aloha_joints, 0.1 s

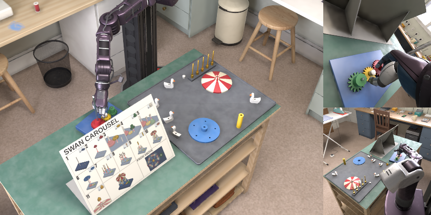R joints 108 119 -112 54 -104 44 -163, 80 -781 859, 0 0 -100, 25 -97 0, 19, tips 12 18 104, 13 61 105, 6 37 61, -8 34 55, -18 34 48. Torso joints 622. Base. Camera 770 -1786 2197, -26 62 -74, 92 39 0
[1.885, 2.074, -1.947, 0.935, -1.813, 0.774, -2.840, 0.23, 0.012, 0.018, 0.104, 0.013, 0.061, 0.105, 0.006, 0.037, 0.061, -0.008, 0.034, 0.055, -0.018, 0.034, 0.048, 0.622, 0.000, 0.000, 0.000]

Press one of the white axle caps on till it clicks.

[1.851, 2.103, -1.890, 1.001, -1.849, 0.807, -2.804, 0.23, 0.012, 0.018, 0.104, 0.012, 0.061, 0.105, 0.005, 0.037, 0.062, -0.008, 0.034, 0.055, -0.017, 0.033, 0.050, 0.622, 0.000, 0.000, 0.000]
